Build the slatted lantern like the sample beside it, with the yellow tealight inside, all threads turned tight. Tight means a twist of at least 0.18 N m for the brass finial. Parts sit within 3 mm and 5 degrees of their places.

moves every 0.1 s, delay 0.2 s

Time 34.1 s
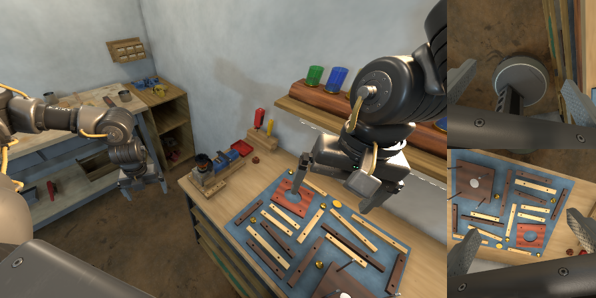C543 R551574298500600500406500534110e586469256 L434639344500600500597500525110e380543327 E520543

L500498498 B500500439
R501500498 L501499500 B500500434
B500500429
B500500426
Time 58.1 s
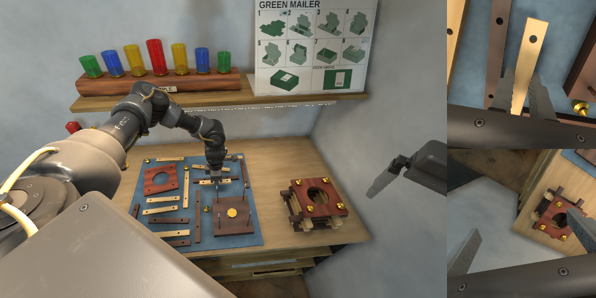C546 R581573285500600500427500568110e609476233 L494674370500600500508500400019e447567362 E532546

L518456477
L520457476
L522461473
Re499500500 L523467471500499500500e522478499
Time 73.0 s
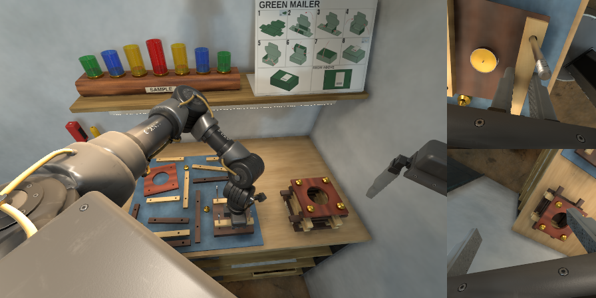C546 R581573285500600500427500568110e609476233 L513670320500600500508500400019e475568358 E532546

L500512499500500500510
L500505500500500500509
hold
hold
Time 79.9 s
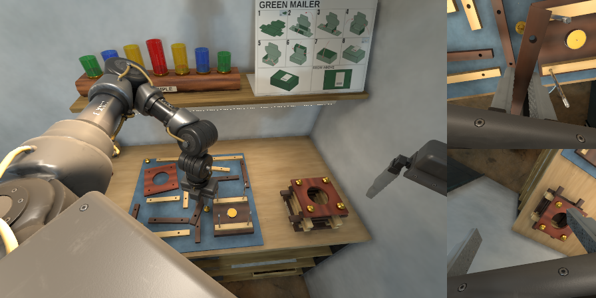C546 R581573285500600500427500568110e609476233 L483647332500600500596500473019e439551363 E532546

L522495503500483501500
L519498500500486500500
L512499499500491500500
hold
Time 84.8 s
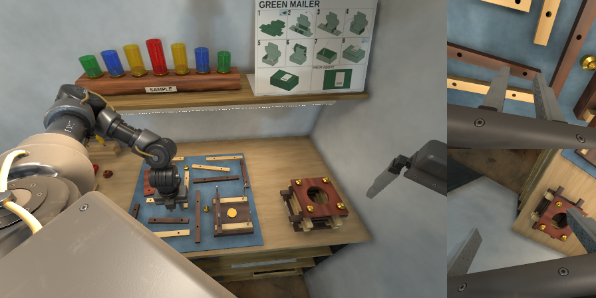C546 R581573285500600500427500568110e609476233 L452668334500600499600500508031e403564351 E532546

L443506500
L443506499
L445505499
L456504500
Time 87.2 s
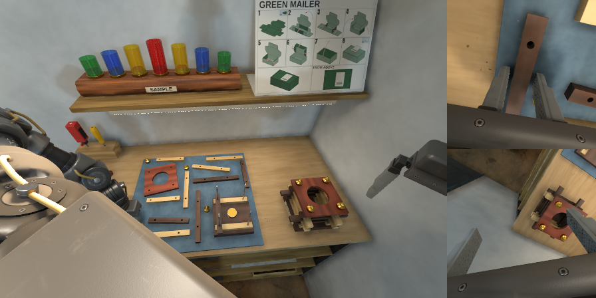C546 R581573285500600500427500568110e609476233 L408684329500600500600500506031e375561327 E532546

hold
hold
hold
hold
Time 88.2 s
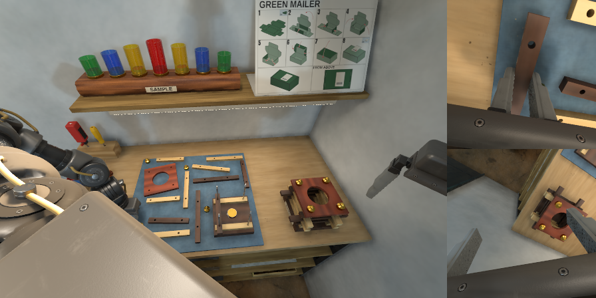C546 R581573285500600500427500568110e609476232 L409680329500600500600499507019e373559325 E532546

L548470505
L550471505499499501500
L550472504
L549472504
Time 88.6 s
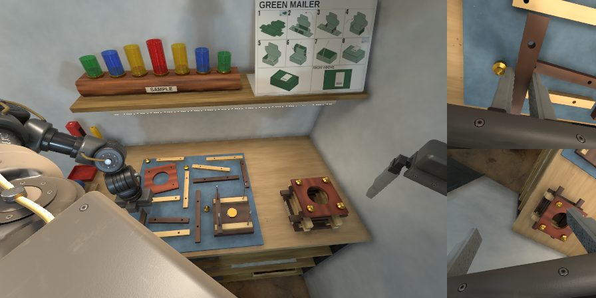C546 R581573285500600500427500568110e609476233 L428665331501600501600499507019e376558329 E532546

L549472504
L550473504
L552476504e560490537
L553480504e565480535
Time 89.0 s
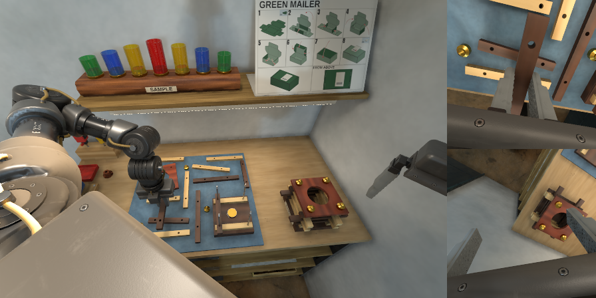C546 R581573285500600500427500568110e609476233 L449653332500600500600500507019e392560345 E532546

L554483505e568476529
L555487505
L556491504
L556495504500499499500
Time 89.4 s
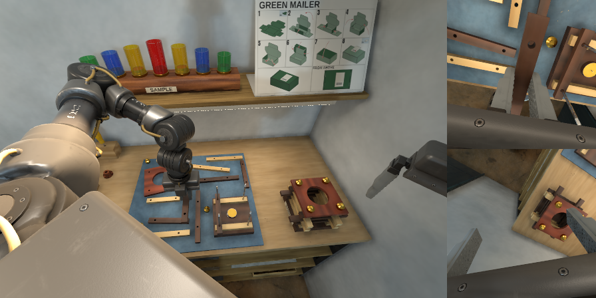C546 R581574285500600500427500568110e609476233 L471646334500600500600500507019e419554359 E532546

Re500501500 L556498504e560488506
L556500504e560486502
L556499505
L556500505
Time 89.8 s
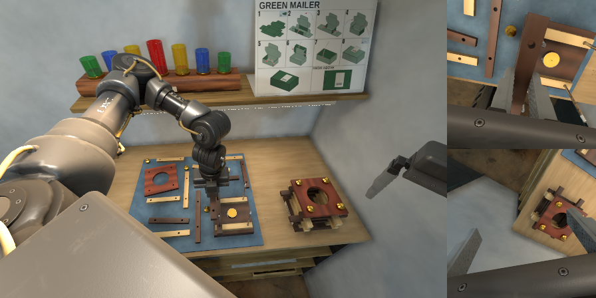C546 R581574285500600500427500568110e610476233 L495644336500600500600500508019e445550364 E532546

L554500504
L543500503
L529500503
L515500502
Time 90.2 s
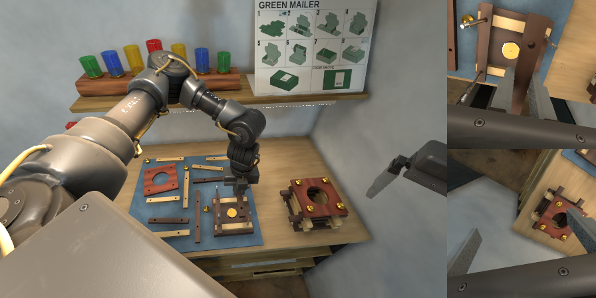C546 R581573285500600500427500568110e609476233 L517644338500600500600500508019e466548362 E532546

hold
hold
hold
hold
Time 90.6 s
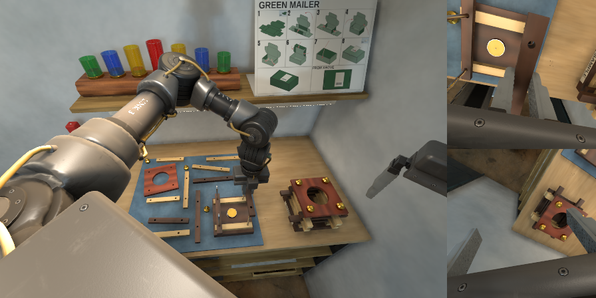C546 R581573285500600500427500568110e609476233 L523644339500600500600500508019e473548361 E532546

L500501499
L501502497
L502504497
L501505498
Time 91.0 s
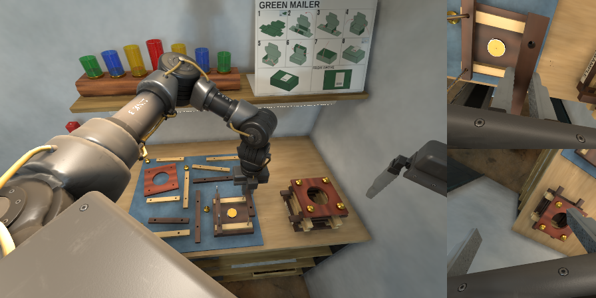C546 R581573285500600500427500568110e609476233 L523644339500600500600500508019e473549361 E532546

L500505499
L500505500
L500505500
L500505500
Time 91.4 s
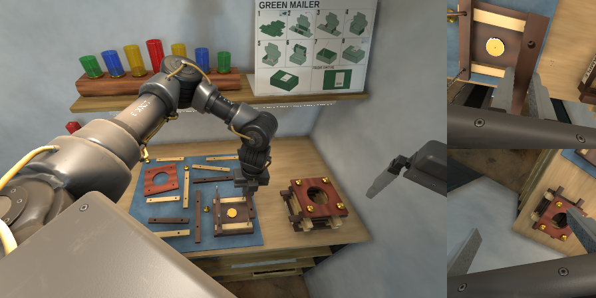C546 R581573285500600500427500568110e609476233 L523646338500600500600500508019e474550360 E532546

L500505500
L500505500
L500505500
L500505500
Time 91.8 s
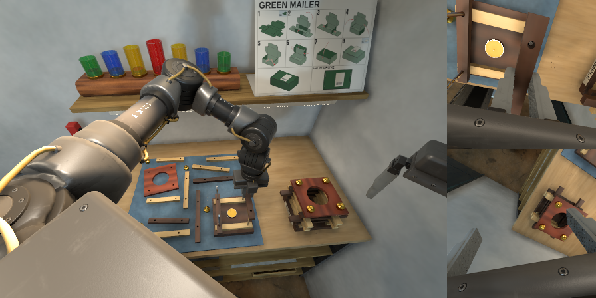C546 R581573285500600500427500568110e609476233 L523649338500600500600500508019e474552360 E532546

L500504500
hold
hold
hold
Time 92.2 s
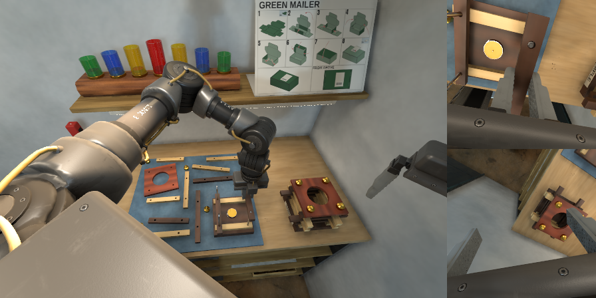C546 R581573285500600500427500568110e609476233 L524651338500600500600500508019e474553360 E532546

L500507499
L500516499
L499529500
L500539500e505525496
L500542500500499500500
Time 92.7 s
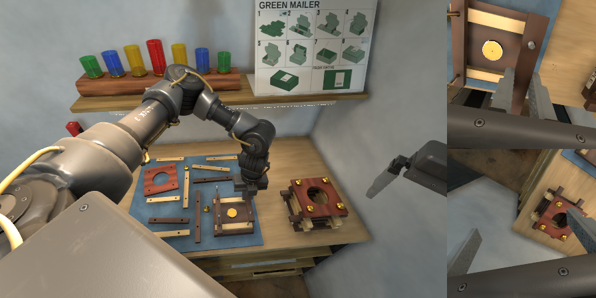C546 R581573285500600500427500568110e609476233 L524654338500600500600500508019e475556360 E532546

L500537500
L500526500
L500516500501500500510
L500507500501500500509
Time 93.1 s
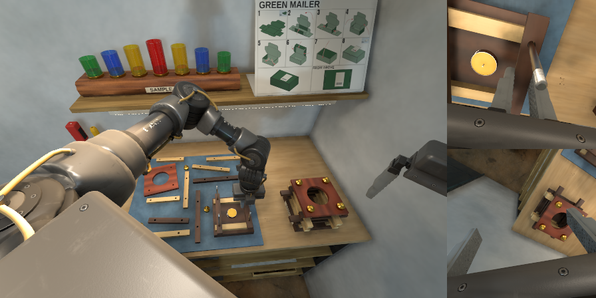C546 R581573285500600500427500568110e609476233 L523670338500600499600500509019e477567358 E532546

hold
hold
hold
hold
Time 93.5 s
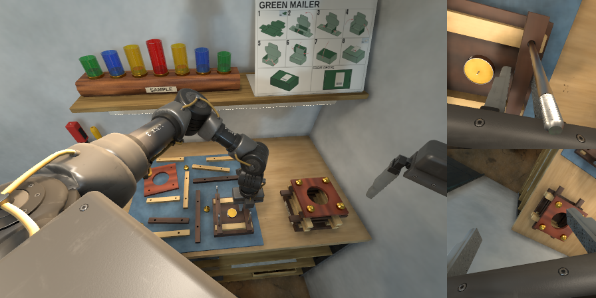C546 R581573285500600500427500568110e609476233 L523674338500600500600500509028e477570357 E532546

L500490500
L498481499500501500503
L490476497500506500500
L481477494500512500500
L474485492500516500500
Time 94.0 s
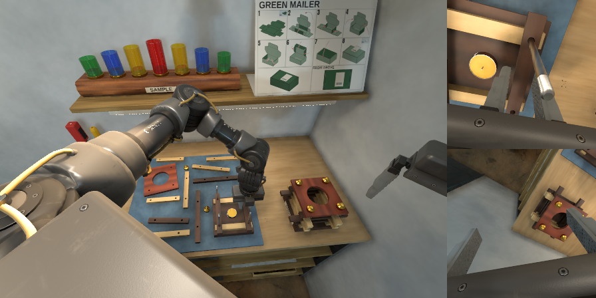C546 R581573285500600500427500568110e609476233 L523669338500600501600500507031e476567358 E532546

L471494491499518500500
L469500491499518500500e482495504
L469500491500518500500e480497504
L469500490500519500500e479497504
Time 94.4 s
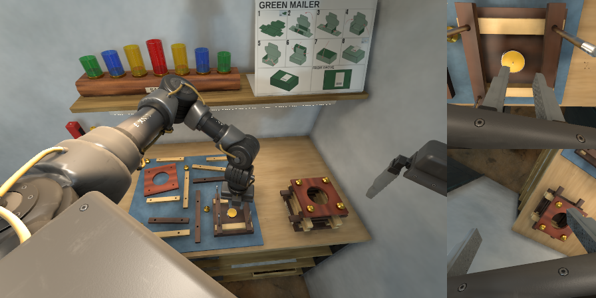C546 R581573285500600500427500568110e609476233 L512664334500600500599500484031e469562361 E532546

L469500489500519501500e480500503
L470501490500519501500e479501503
L469502491500519500500e477502502
L469503491500518500500
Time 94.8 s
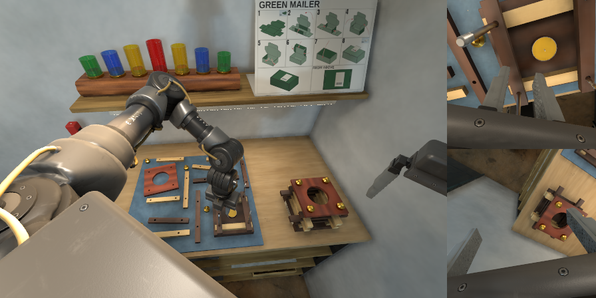C546 R581573285500600500427500568110e609476233 L499664330500600500591500458031e460561362 E532546

L469504491500518500500
L470504490499519500500e469513497
L470505490500519500500e466515497
L470506491500518500500e469513495
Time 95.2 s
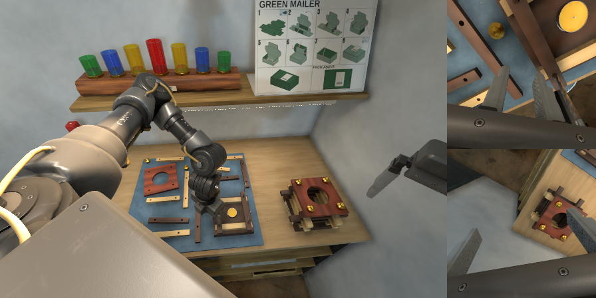C546 R581573285500600500427500568110e609476233 L486665326500600500576500435031e450562363 E532546

L470507491500519500500
L470507491500519500500
L470507490500519501500e464515491
L470507490500519500500
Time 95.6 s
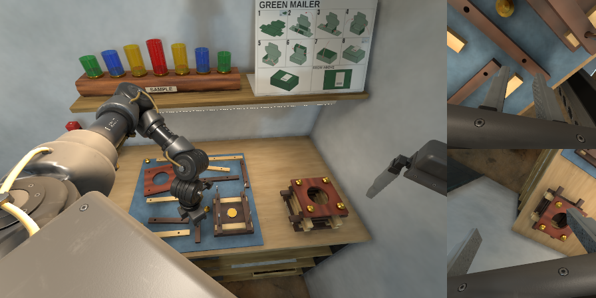C546 R581573285500600500427500568110e609476233 L473668323500600500555500416031e437568361 E532546

L470507491500519500500
L470507491500519500500
L471506491500518500500
L474505492500516500500
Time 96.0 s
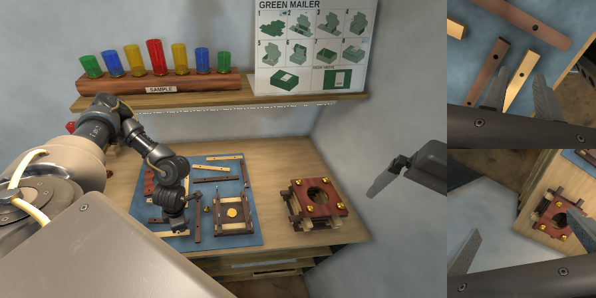C546 R581573285500600500427500568110e609476233 L462670319500600500533500406031e421573357 E532546

L480504493500513500500
L489503496500507500500
L496501499
hold
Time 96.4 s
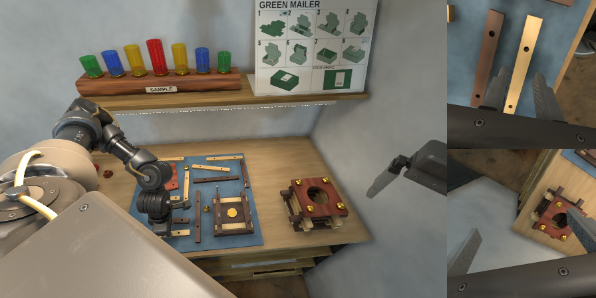C546 R581573285500600500427500568110e609476233 L451673316500600500510500401031e408574351 E532546

L501500500500500500500
hold
L498502500
L495506500
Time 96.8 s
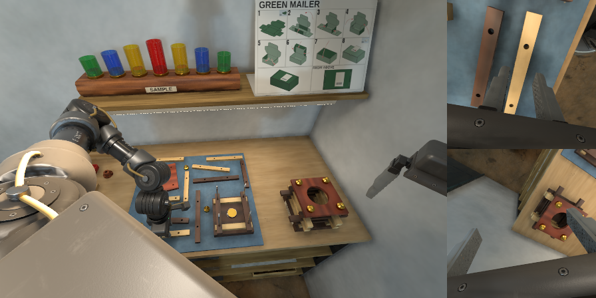C546 R581573285500600500427500568110e609476233 L450673315500600500508500400031e406574350 E532546

L491511499
L488515498
L489517499
L493516500
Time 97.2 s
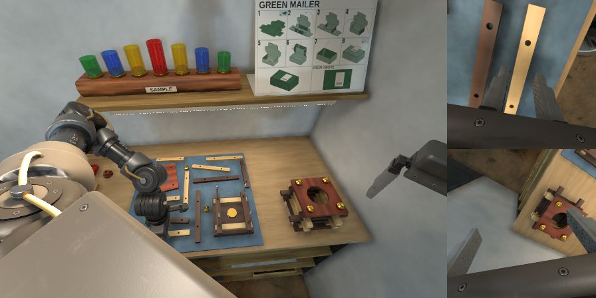C546 R581573285500600500427500568110e609476233 L448676315500600500508500400031e404575349 E532546

L498514500
L501511500
L501508500
hold
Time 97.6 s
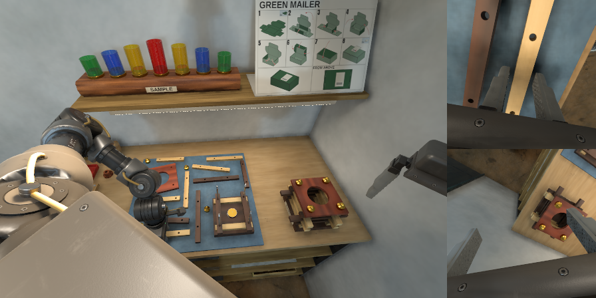C546 R581573285500600500427500568110e610476233 L445682315500600500508500400031e401578346 E532546

hold
hold
L500499499500500500480
hold
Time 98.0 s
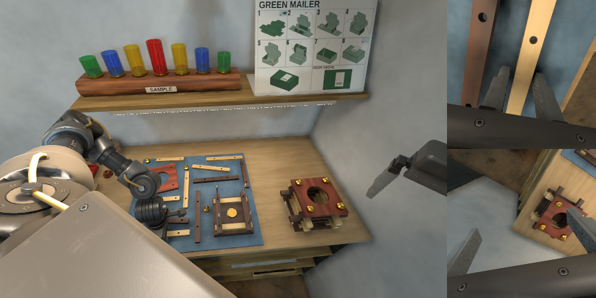C546 R581573285500600500427500568110e609476233 L445684315500600500508500400031e401579345 E532546

hold
hold
hold
hold
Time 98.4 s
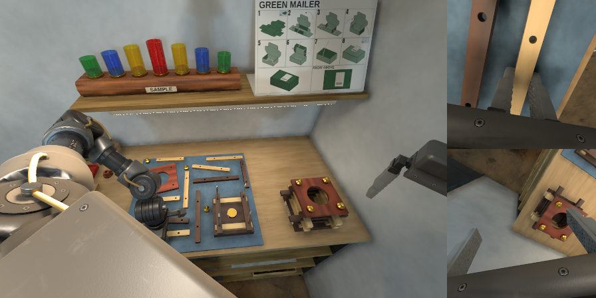C546 R581573285500600500427500568110e609476233 L445684315500600500508500400019e401579345 E532546

L500500500
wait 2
L500492500
L503482501
L513471504e514485514
L524464507
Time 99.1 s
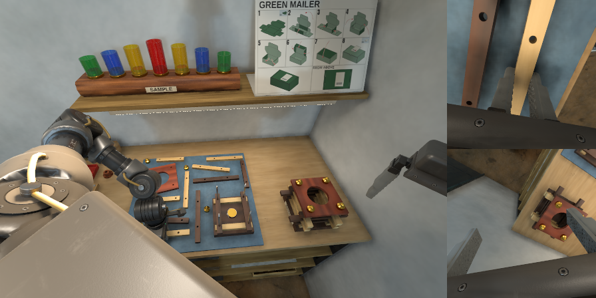C546 R581573285500600500427500568110e609476233 L445682315500600500508500400019e400578345 E532546

L533463510
L538465512
L539467513
L540467513
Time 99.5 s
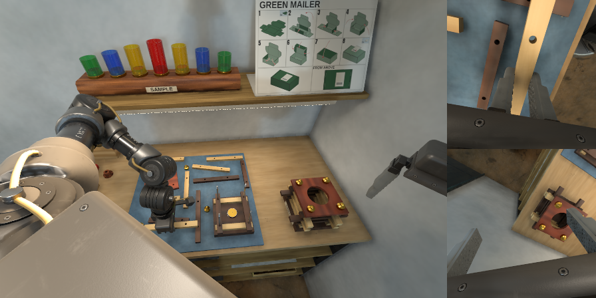C546 R581573285500600500427500568110e609476233 L456668318501600500508500400019e410572353 E532546

L540468511e551470517
L542469509
L545473506
L548477504
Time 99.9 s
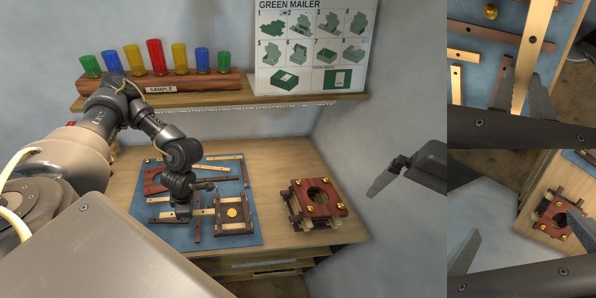C546 R581573285500600500427500568110e609476233 L473654323500600500508500400019e431561361 E532546

L549482500
L550487498
L551492494
L549496491e550495492
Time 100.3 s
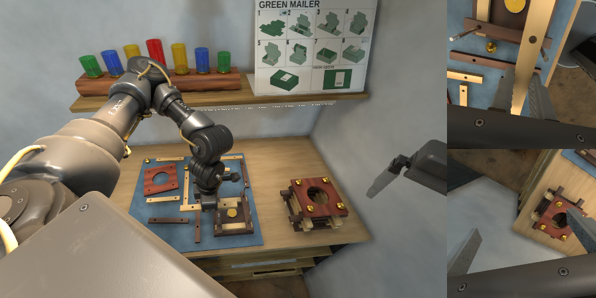C546 R581573285500600500427500568110e609476233 L493645324500600500508500400019e452552364 E532546

L539498491e539496492
L526500494
L512500497
hold
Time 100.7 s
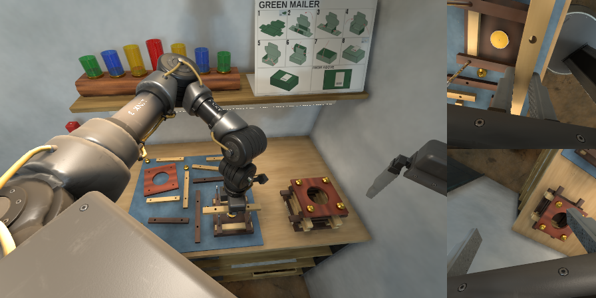C546 R581573285500600500427500568110e609476233 L511643322500600500508500400019e472549361 E532546

hold
hold
L500500500
L500501499
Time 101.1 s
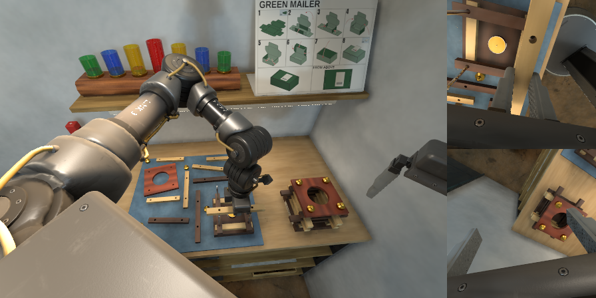C546 R581573285500600500427500568110e610476233 L513643321500600500508500400019e475549360 E532546

L499503498
L498504498
L498504499
L499505500
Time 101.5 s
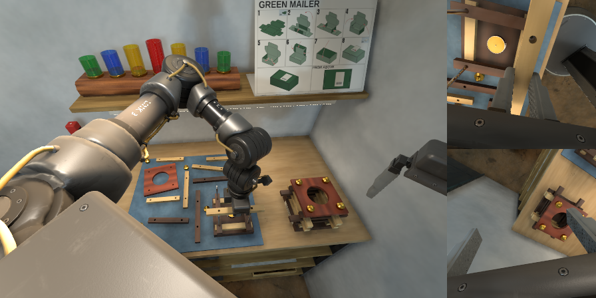C546 R581573285500600500427500568110e609476233 L512644321500600500508500400019e475550360 E532546

L500505500500499500500
L500505500
L500505500
L500505500
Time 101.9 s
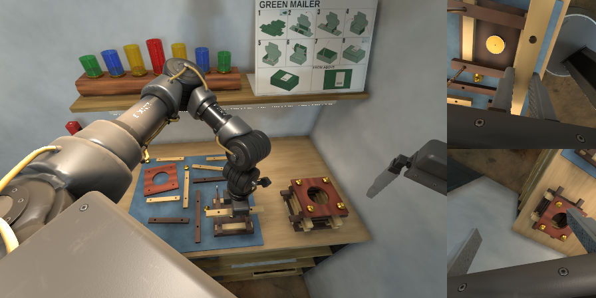C546 R581573285500600500427500568110e609476233 L512646321500600500509500400019e475552360 E532546

L500505500
L500505500
L500505500
L500504500
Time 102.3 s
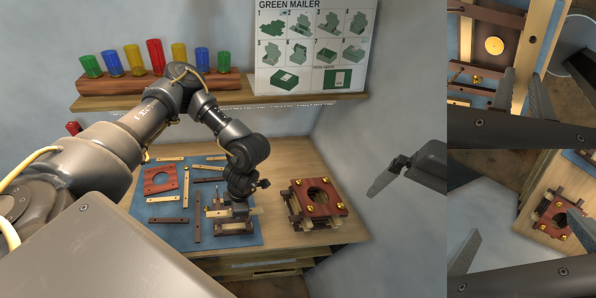C546 R581573285500600500427500568110e609476233 L512649321500600500509500400019e475554360 E532546

L500500500
hold
hold
hold
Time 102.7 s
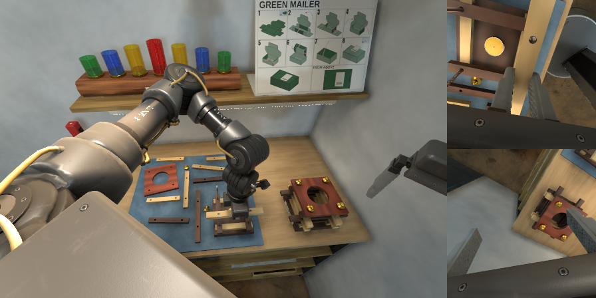C546 R581573285500600500427500568110e609476233 L512649321500600500509500400019e475555360 E532546

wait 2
L500499499
hold
L500498499
L500500499
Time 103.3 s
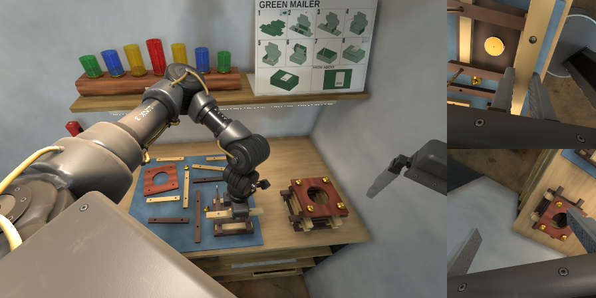C546 R581573285500600500427500568110e609476233 L512649321500600500509500400019e475554360 E532546

L500503500
L500503500
hold
L500502500
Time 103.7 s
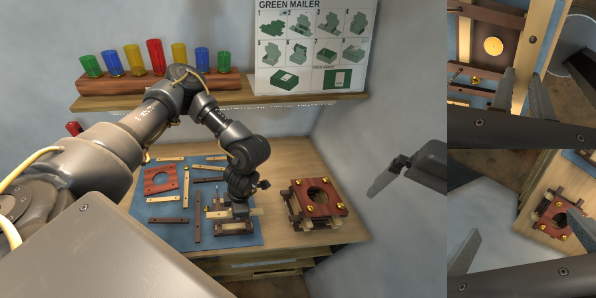C546 R581573285500600500427500568110e609476233 L512649321499600500509500400019e475555360 E532546

hold
hold
L500507500
L500515500
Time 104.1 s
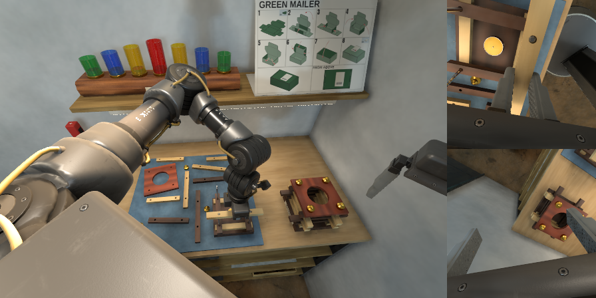C546 R581573285500600500427500568110e609476233 L512650320499600500509500400019e476555360 E532546

L500527500
L500540500
L499546500499500500500
L499537501
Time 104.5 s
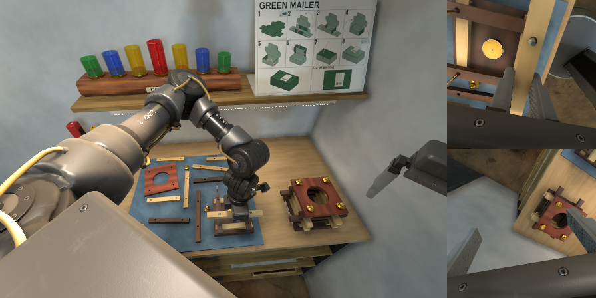C546 R581573285500600500427500568110e610476234 L513655321500600501509501400019e476558361 E532546

L500523501
L500513500501500500510
L499506500500500500509
L499502500
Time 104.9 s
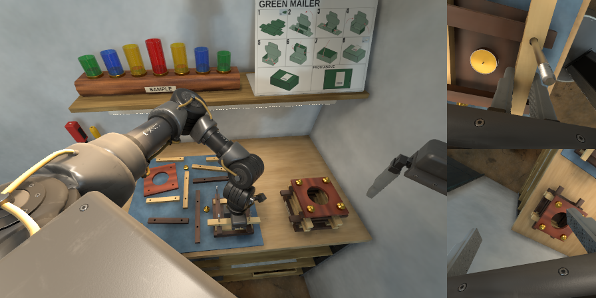C546 R581573285500600500427500568110e609476232 L513669320500600500509500400019e474570358 E532546

L499500500500500500500
L500500500
hold
hold
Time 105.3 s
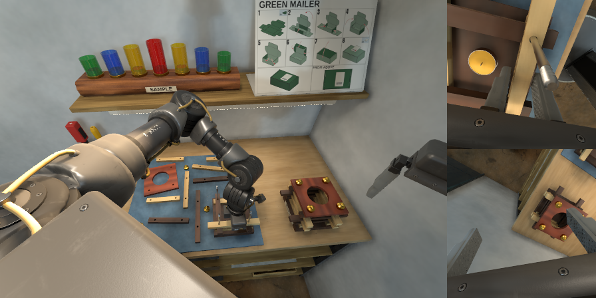C546 R581573285500600500427500568110e609476233 L512670320500600500509500400028e474572358 E532546

hold
hold
hold
L499490502500499500503
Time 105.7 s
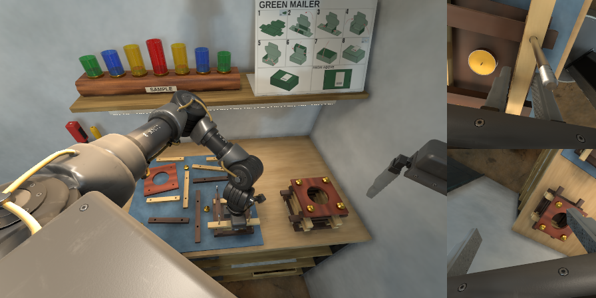C546 R581573285500600500427500568110e609476233 L512670321500600500509500400028e474572358 E532546

L496481504500496500500
L488483511501490500500
L480491517501484500500e475489508
L475496523502481499500e468491508
